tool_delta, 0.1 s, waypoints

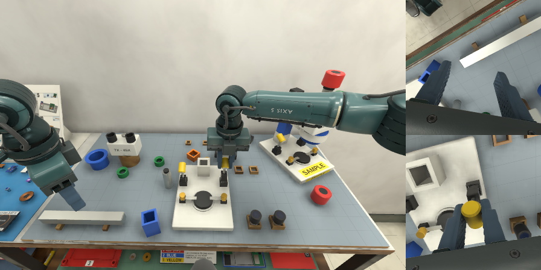R 67 399 377, 0 100 0, 100 0 -2, 20. L -274 328 224, 0 100 1, -72 -1 69, 58. Base. Head 0 38. Camera 1328, 0 61 79, 100 0 0

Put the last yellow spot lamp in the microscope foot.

R500501522500500500492 L500499501500500500500 B500500500 E503500
